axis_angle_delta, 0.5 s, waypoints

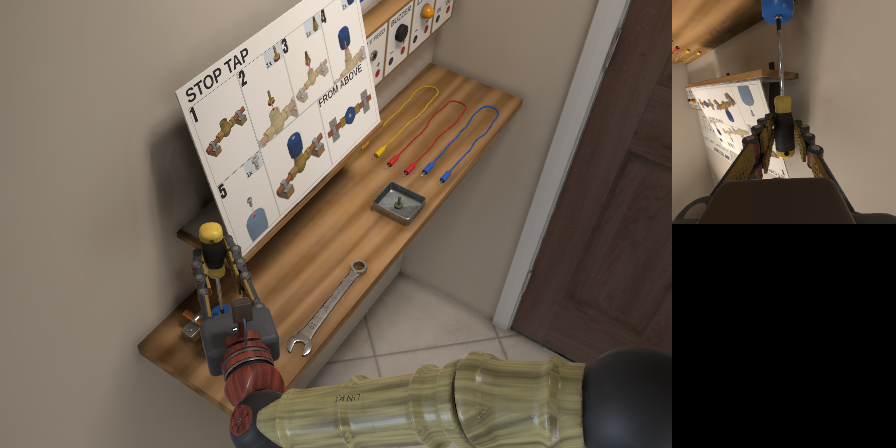R 586 -171 253, 65 -76 -6, 76 65 1, 32. Camera 206 371 1040, 23 -63 -74, -93 -37 3

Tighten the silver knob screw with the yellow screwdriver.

position: 0.2 0.1 -0.4; rotation: -0.01 -0.01 -1.00 11.7; gripper: 1.8
